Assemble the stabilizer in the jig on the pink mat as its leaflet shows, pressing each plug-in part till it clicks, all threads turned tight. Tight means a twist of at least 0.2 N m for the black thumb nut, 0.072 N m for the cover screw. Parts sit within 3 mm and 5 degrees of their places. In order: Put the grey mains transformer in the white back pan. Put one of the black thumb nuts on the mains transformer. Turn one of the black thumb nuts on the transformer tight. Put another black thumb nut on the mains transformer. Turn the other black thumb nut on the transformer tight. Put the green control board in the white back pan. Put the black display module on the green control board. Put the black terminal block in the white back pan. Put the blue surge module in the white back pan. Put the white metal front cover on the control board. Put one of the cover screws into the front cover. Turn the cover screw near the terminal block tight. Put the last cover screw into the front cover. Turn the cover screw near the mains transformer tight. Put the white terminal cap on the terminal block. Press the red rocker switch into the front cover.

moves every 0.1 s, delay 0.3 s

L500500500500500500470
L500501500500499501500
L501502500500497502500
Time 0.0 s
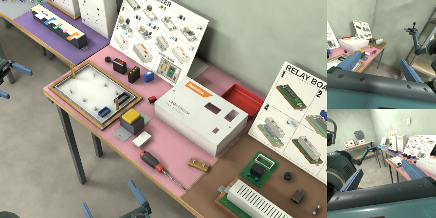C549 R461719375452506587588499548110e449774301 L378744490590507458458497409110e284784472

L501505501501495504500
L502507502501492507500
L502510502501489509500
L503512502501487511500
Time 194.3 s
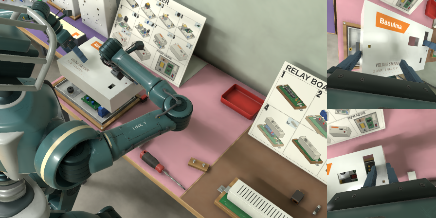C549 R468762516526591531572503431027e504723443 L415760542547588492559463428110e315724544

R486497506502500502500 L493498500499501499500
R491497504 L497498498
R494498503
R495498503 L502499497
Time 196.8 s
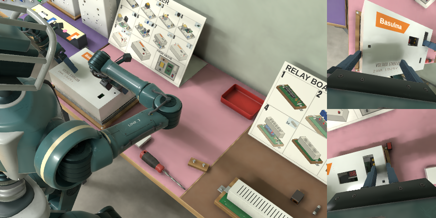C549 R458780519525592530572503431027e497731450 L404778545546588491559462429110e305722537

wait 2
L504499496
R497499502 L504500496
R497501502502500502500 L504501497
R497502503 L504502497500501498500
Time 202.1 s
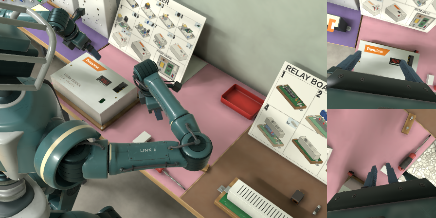C549 R494769477517599504506503400026e516724407 L425760551529591531574500432110e338727554

R536513466500520506500
R531512471500517505500
R524511478500513504500
R515509486500508503500
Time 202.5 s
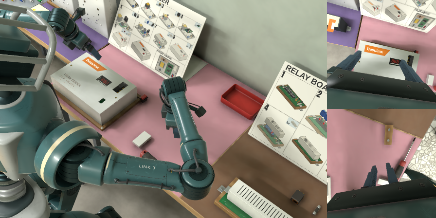C549 R508773464508600501480502402026e515726387 L425760551529591531573500432110e338727554

R508507492500505501500
hold
R501501499
hold
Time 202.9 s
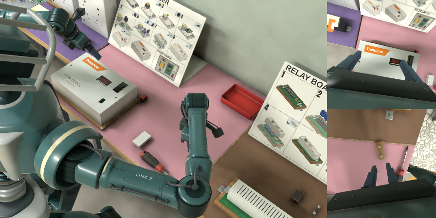C549 R521779452500600500457500410026e512726377 L425760551529591531573500432110e338727554

hold
R500503501
R500507501
R500513500
R501517500
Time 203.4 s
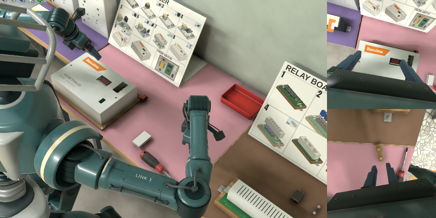C549 R521780451500600500455500411026e512726376 L425760551529591531573500432110e338727554

R501520500
R500520500
R500520500
R501518500
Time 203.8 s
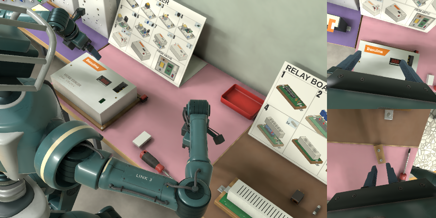C549 R522786451500600500455500411026e512728377 L425760551529591531573500432110e338727554

R500516500
R500512500
R500508500
R500505500
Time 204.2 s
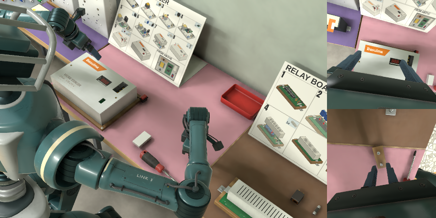C549 R522794451500600500455500411026e512730377 L425760551529591531573500432110e338727554

hold
hold
R500500500500500500474
hold
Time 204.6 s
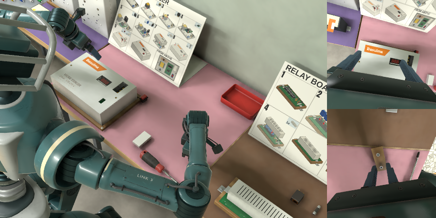C549 R522798451500600500455500411026e512732378 L425760551529591531573500432110e338727554

hold
hold
hold
hold
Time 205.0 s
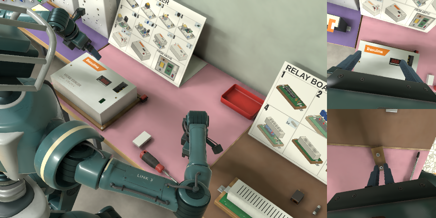C549 R522798451500600500455500411014e512732378 L425760551529591531573500432110e338727554

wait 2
R500494500
R500487500
R500477500
R500469501500499501500e501488497
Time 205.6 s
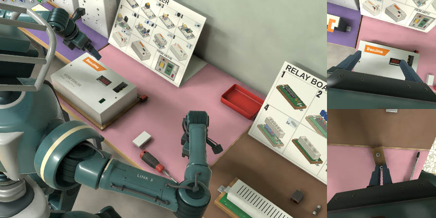C549 R522797451500600500455500411008e512732378 L425760551529591531573500432110e338727554

R499464502500497500500
R497464503500493500500
R493470506500484500500
R489477510500475500500
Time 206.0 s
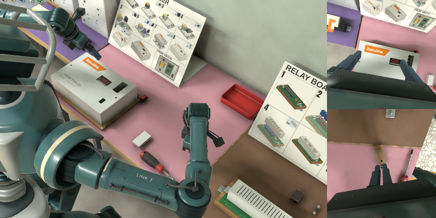C549 R522786452500600500456500410008e512729377 L425760551529591531573500432110e338727554

R485486513499466500500
R482492515499460500500
R480495517500456501500
R479495518500454501500
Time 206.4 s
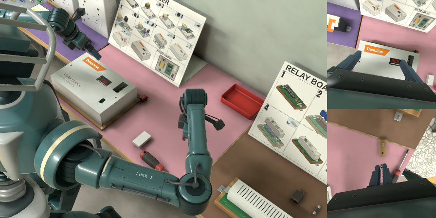C549 R518774455501600500483501402008e513725379 L425760551529591531573500432110e338727554

R480495518500455500500e504496518
R481495517500457500500
R482496516500458500500
R481496516500458501500
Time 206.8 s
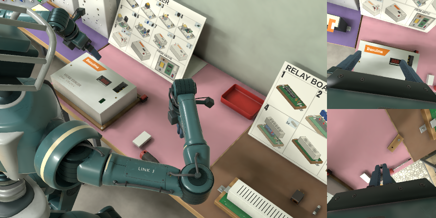C549 R511772461500600500539500408008e515726386 L425760551529591531573500432110e338727554

R481496516500458501500
R481497516500458500500
R481498516500458500500
R481498516500457500500
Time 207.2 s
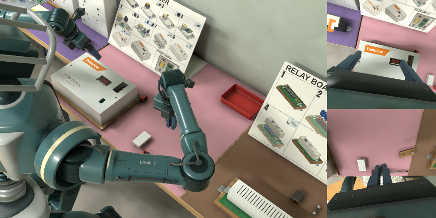C549 R501770469500600500590500456008e516725395 L425760551529591531573500432110e338727554

R482498516500458500500
R482498516500457501500
R481499517500457501500
R481499516501458500500
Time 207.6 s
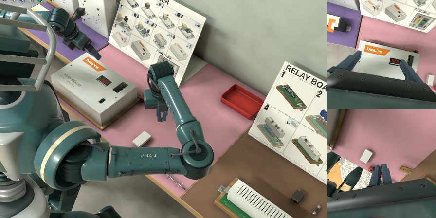C549 R493769476500600500598500518008e516725404 L425760551529591531573500432110e338727554

R481499516501457500500e496496522
R481499516500457500500
R481500516500458500500
R481501516500458500500
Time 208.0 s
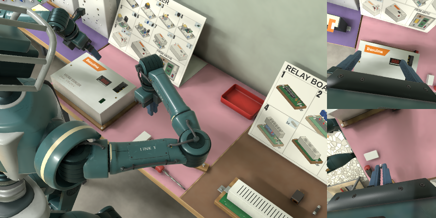C549 R485769483500600500568500573008e515726413 L425760551529591531573500432110e338727554

R481501517500458500500
R481501517500457500500
R481501516500457500500
R481501516500457500500
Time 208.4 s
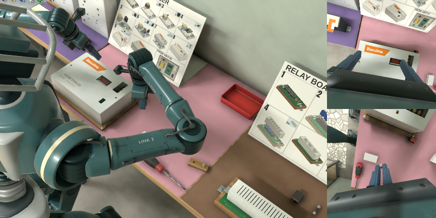C549 R477769490500600500512500599008e513725423 L425760551529591531573500432110e338727554

R481502517500456500500
R480503518500454500500
R480503517500455500500
R481503516500456500500
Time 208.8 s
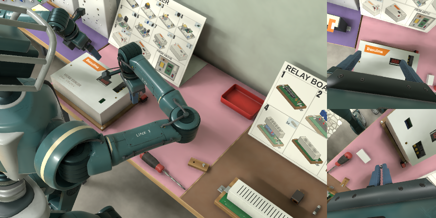C549 R469769497500600500451500587008e509725433 L425760551529591531573500432110e338727554

R481503516500457500500
R481504516500458500500
R482505516500459500500
R483506515500461500500
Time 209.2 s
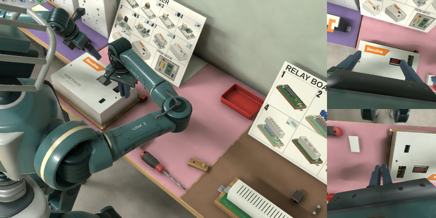C549 R460770504500600500407500538008e504724442 L425760551529591531573500432110e338727554

R486509512501468500500
R490512508501477500500
R495512504500487500500
R498509502500495500500
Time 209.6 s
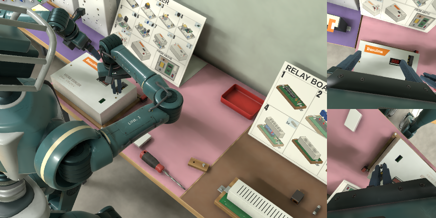C549 R453773511500600500402500480008e498724450 L425760551529591531573500432110e338727554

R499505501500499500500
hold
hold
R501500500500500500500
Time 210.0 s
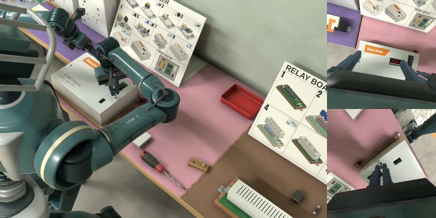C549 R451777513500600500407500464008e496726453 L425760551529591531573500432110e338727554

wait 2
R500501500
R500503501
R501504501
R500503500
R500503500
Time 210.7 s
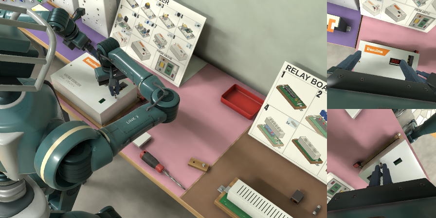C549 R451778513500600500407500464008e496727453 L425760551529591531573500432110e338727554

R500504500
R500505500
R500505500
R500505500
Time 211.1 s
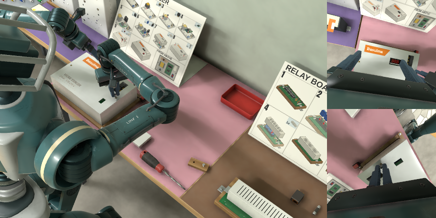C549 R451779513500600500407500464008e496727453 L425760551529591531573500432110e338727554

R500504500
hold
R500501500
hold
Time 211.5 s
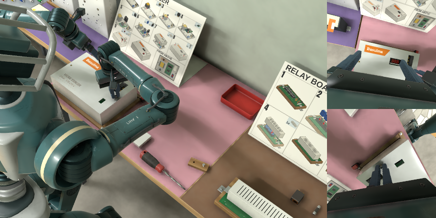C549 R451781513500600500407500464008e496728453 L425760551529591531573500432110e338727554

hold
R500501500
R500502500
R500503500
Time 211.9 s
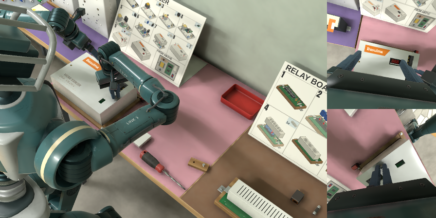C549 R451782513500600500407500464008e496729452 L425760551529591531573500432110e338727554

R500502500500503500500
R500503500500522500500
R500503500500543500500
R500503500500553500500
